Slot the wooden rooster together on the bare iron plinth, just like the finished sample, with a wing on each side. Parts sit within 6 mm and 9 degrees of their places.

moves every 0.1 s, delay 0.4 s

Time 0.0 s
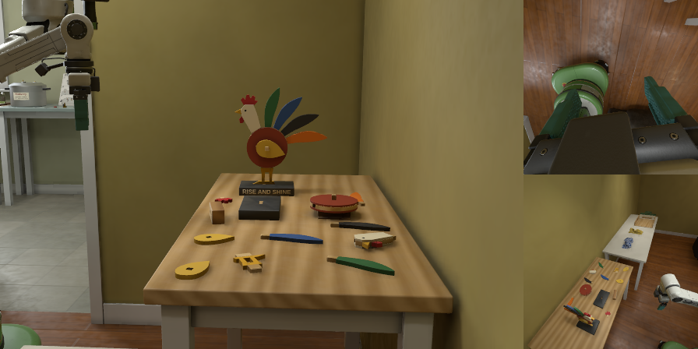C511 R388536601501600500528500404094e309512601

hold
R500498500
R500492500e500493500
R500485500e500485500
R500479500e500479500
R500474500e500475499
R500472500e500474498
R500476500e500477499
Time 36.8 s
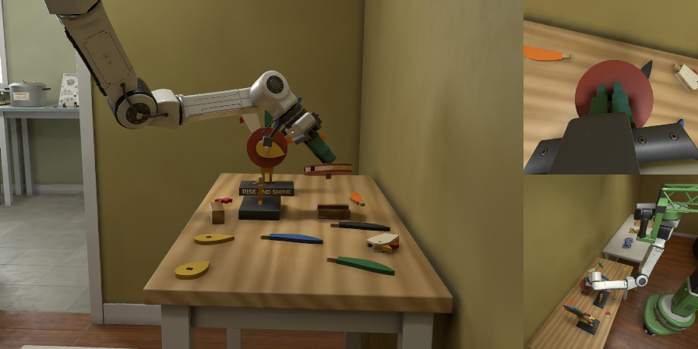C511 R541556598566575495528469409010e424520573

R487496502487486500500
R487496502487486500500
R487496503487486500500
R487496504487486500500
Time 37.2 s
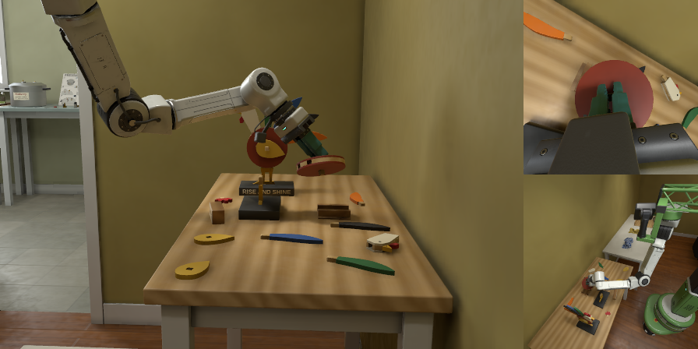C511 R536554597567574495546453425010e420524568

R488496506487486500500
R488496506487486500500
R488496506487486500500
R488497507487486500500
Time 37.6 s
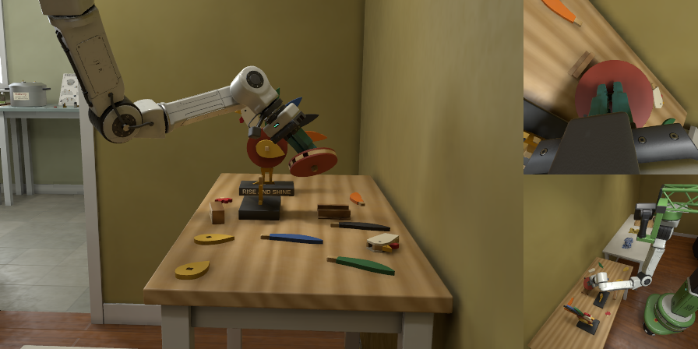C511 R530552598568573495560440446010e417527564

R489497507487486500500
R489497508487487500500
R489497507487487500500
R488496507486486500500
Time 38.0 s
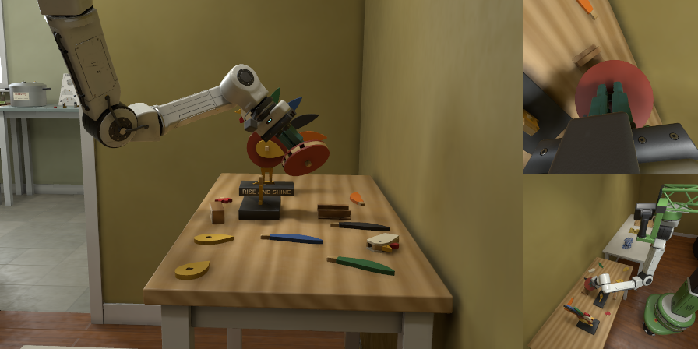C511 R525551601569572495568432472010e415529561

R488496506486486500500
R488497506487487500500
R488497505487487500500
R487497504486486500500
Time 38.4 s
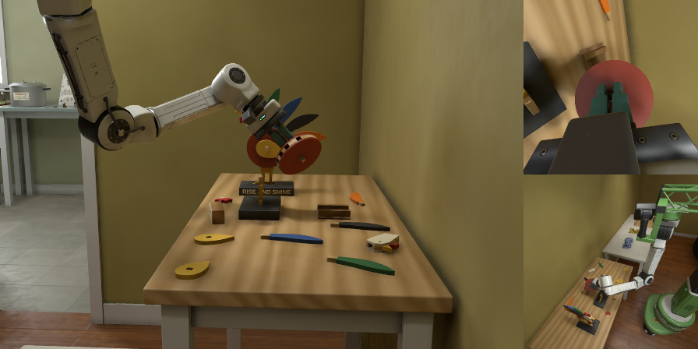C511 R520550604570571495571430500010e414530559

R487496505486486500500e494502496
R487497504486487500500
R487497503486487500500
R487497502486487499500
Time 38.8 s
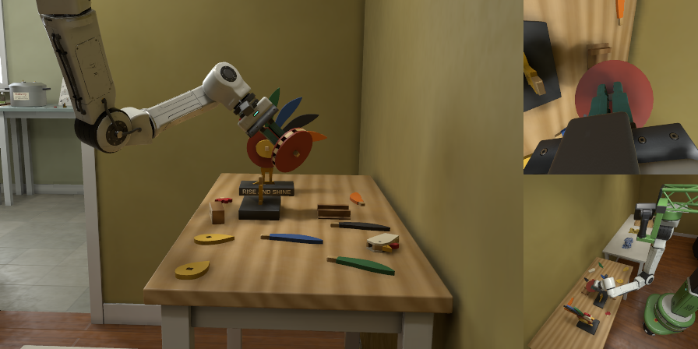C511 R515549606571570495568433529010e413531556

R487497502487487499500
R487497501487487500500
R487497500486487500500
R486497500486487500500
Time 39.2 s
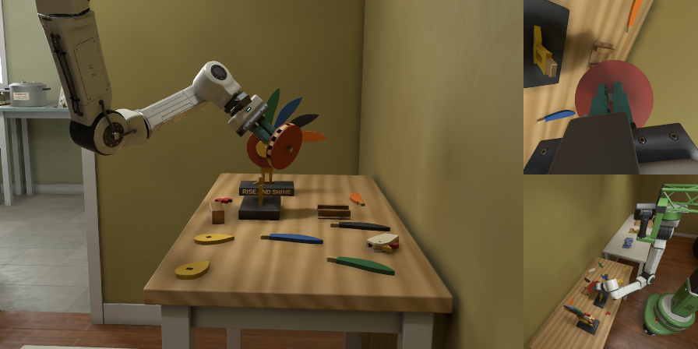C511 R509548608572569495559441555010e411533554

R486498499486487500500
R486498499486487500500
R487498498486487500500
R487499498486487500500
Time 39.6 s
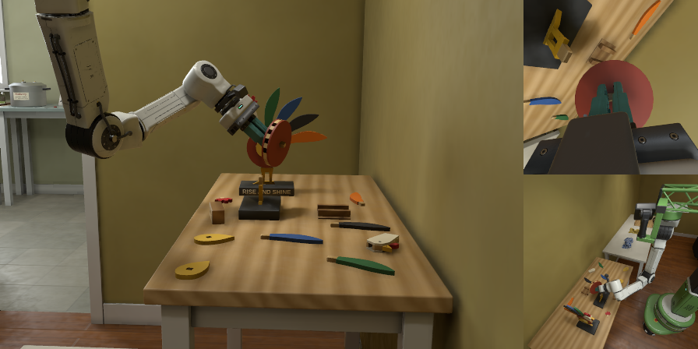C511 R503546608574567496546454576010e410534550

R487500498486488499500
R488503498485488499500
R491507497486488500500
R496511497488490500500
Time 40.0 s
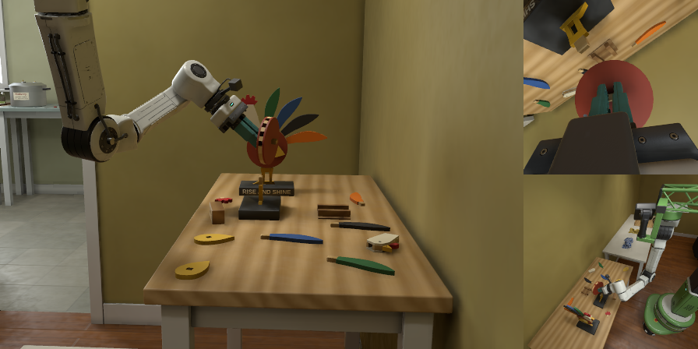C511 R498546608574567496529472591010e409535545

R501512498491492500500
R503510499495495500500
R502506500498497500500
R501503500
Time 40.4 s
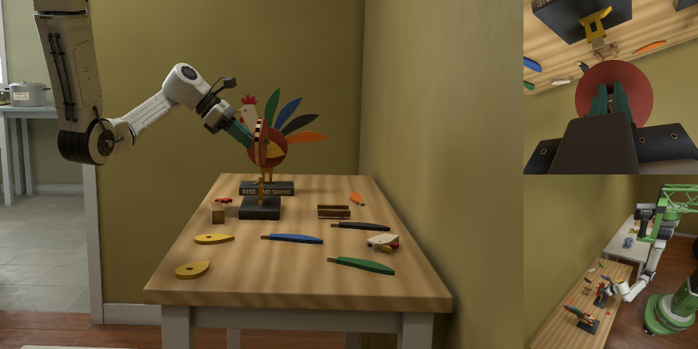C511 R493548607575565496512492599010e409537541

hold
hold
hold
R500501500499500499500
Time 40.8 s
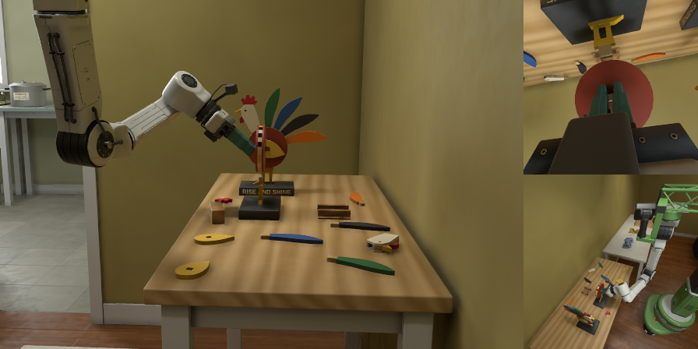C511 R494552606576565497505499600010e409537540

R499502499499500498500
R499504499
R500506500
R500507500
R500507500
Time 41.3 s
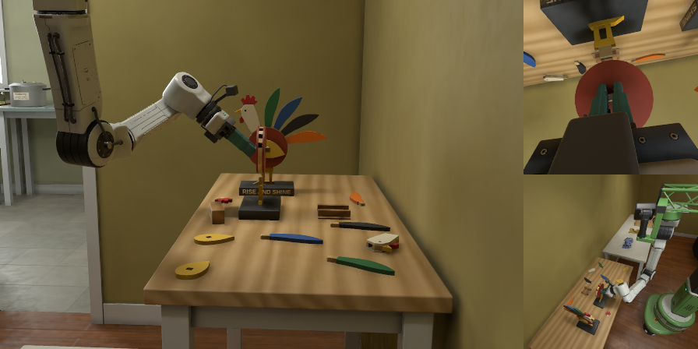C511 R494553606576565496505500600010e409537539

R500508500
R500509500
R499507500
R499504500
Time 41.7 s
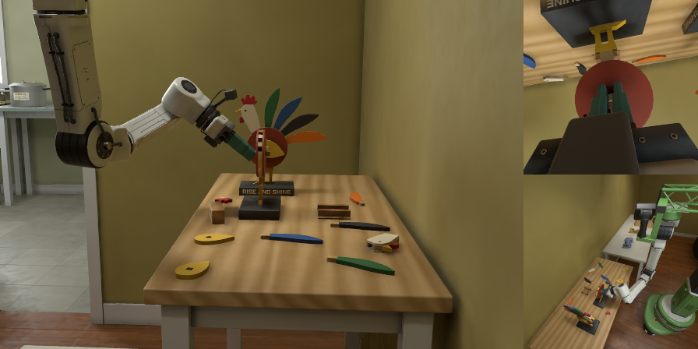C511 R494555606577564496505500600010e409537538

hold
hold
hold
R500499500500500500513
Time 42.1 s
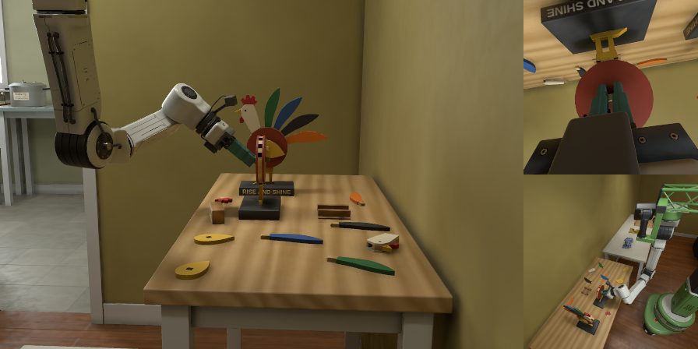C511 R494559606577564496505500600010e409537537

hold
hold
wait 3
R497499500
R492497500
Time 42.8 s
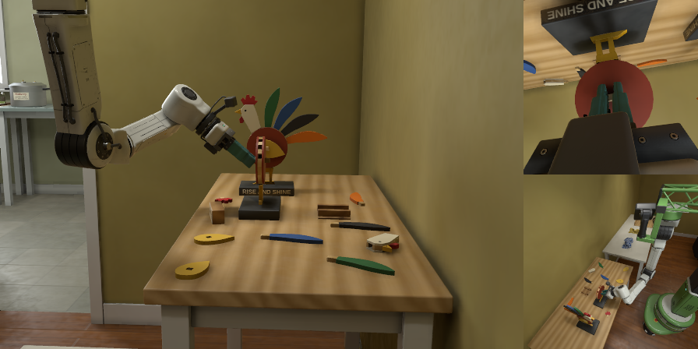C511 R494559606577564496505500600016e409537537

R485494500
R477491501
R478491501
R488495501
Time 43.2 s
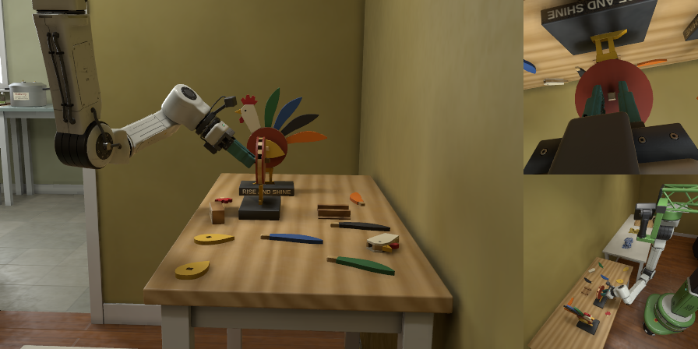C511 R493559606577564496505500600023e409537537

hold
hold
R502489495500504502540
R504478488500509503540
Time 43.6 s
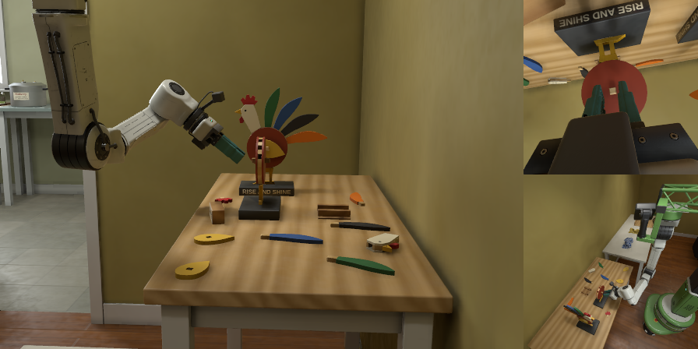C511 R485555607577564496505500600023e408538535

R506466482501513503540
R507459478501517503540e498493528
R508456475500519503540e498491535
R506458473500519503540
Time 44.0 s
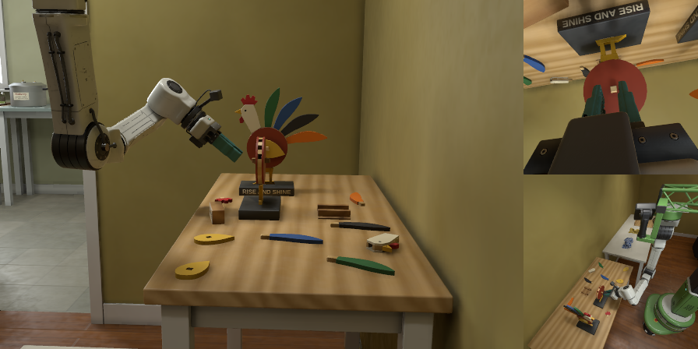C511 R485552605575565493509500600023e408537537

R506462466500519503540
R504471461499519502533
R499492458499519501500
R493514458499519500500
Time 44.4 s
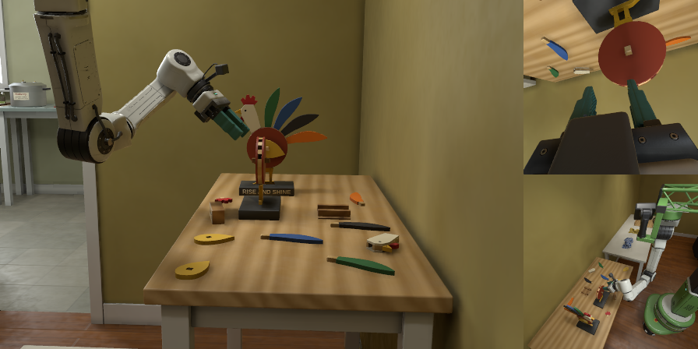C511 R488535596569569476533500594056e408534550

R490530461498519500500e493508478
R488537467497519500500e486506482
R487540471497518499500e484504485
R487540470497519499500e486504486
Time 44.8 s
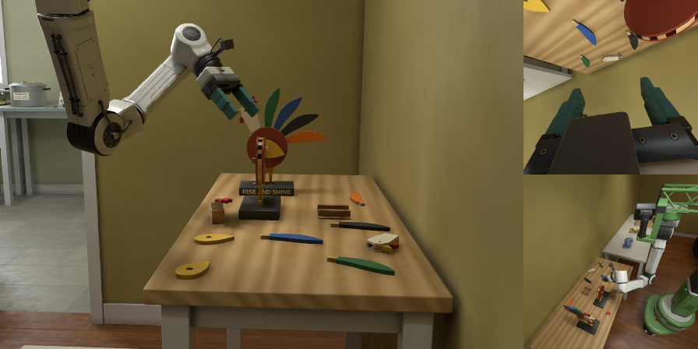C511 R489528579557571458558501582092e410534550

R487540470497519498500e488503488
R487539469497519498500e489502489
R486538468496518498500e486500494
R486538468495518498500e480497506
